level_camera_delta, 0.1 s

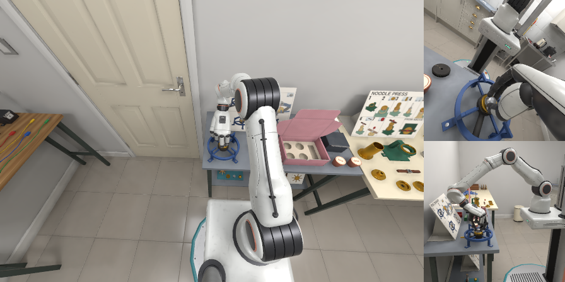R 73 732 518, 1 100 -5, -12 -5 -99, 16, tips 21 44 177, 34 79 178, 10 84 178, -14 60 80, -31 59 72. Base. Camera 829, 0 81 58, 100 0 0

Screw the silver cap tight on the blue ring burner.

R501500499501527501487t501500500i500501500m501500500r500500500l501500500 B500500500
